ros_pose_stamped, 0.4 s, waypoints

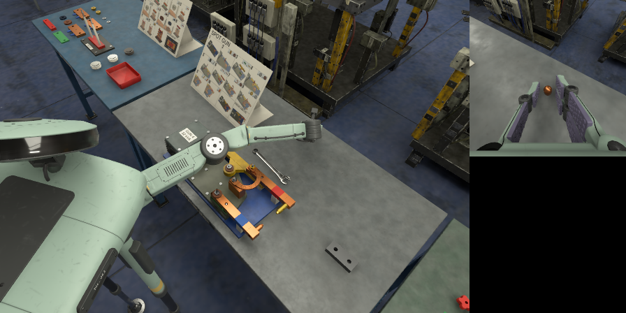R 866 -540 29, 71 -1 -71, -1 -100 0, 29. Base. Camera -110 -480 1005, 60 17 -79, 28 -96 0
pose: {position: {x: 0.8657, y: -0.5402, z: 0.0289}, orientation: {x: 0.924, y: -0.002, z: 0.382, w: 0.003}}
gripper: {position: 0.0288}
base: {forward: 0.0000, left: 0.0000, turn_left: 0.000}

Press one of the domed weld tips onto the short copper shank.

pose: {position: {x: 0.8659, y: -0.5413, z: 0.0288}, orientation: {x: 0.923, y: -0.003, z: 0.385, w: 0.003}}
gripper: {position: 0.0068}
base: {forward: -0.0001, left: -0.0001, turn_left: 0.000}
